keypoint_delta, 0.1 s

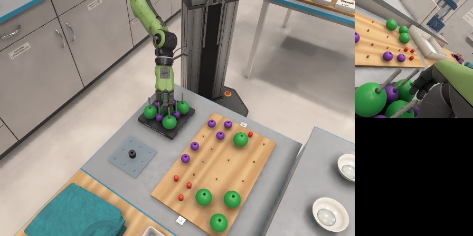R -45 770 677, -12 98 -18, 8 -17 -98, 54, tips 15 12 125, 24 81 126, 7 82 126, -10 40 65. Base. Camera 843, 0 79 62, 100 0 0

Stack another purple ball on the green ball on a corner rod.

R500478499502501507497500497t500500500i500500500m500500500r500500500 B500500500
